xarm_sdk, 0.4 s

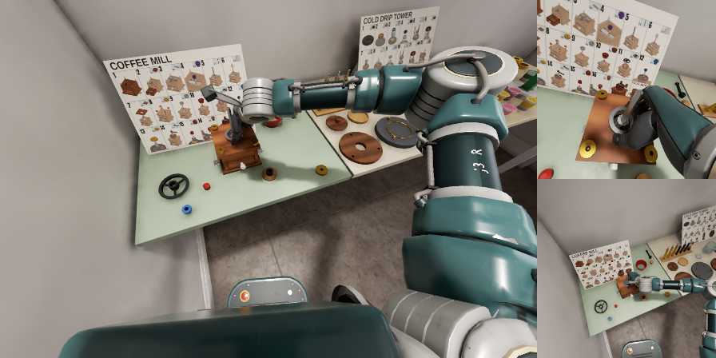R 568 73 118, 0 36 -93, 100 0 0, 36, tips 16 11 125, 15 79 125, 6 45 63, -10 43 56, -22 42 51. Base. Camera 123 -7 523, 54 -4 -84, -7 -100 0
arm.set_servo_cartesian([568.3, 73.3, 118.4, -179.9, -21.0, 90.0])
arm.set_gripper_position(322)
arm.move_thumb(16.3, 10.9, 124.6)
arm.move_index(15.4, 79.4, 125.3)
arm.move_middle(6.0, 45.1, 62.8)
arm.move_ring(-10.2, 42.8, 55.6)
arm.move_little(-21.9, 42.0, 50.5)
base.move(0.0, 0.0, 0.0)

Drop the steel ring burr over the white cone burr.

arm.set_servo_cartesian([568.6, 73.5, 118.5, -180.0, -20.9, 90.0])
arm.set_gripper_position(329)
arm.move_thumb(16.2, 9.5, 124.5)
arm.move_index(15.4, 80.5, 125.3)
arm.move_middle(6.0, 45.1, 62.7)
arm.move_ring(-10.5, 42.3, 56.2)
arm.move_little(-21.5, 42.0, 50.6)
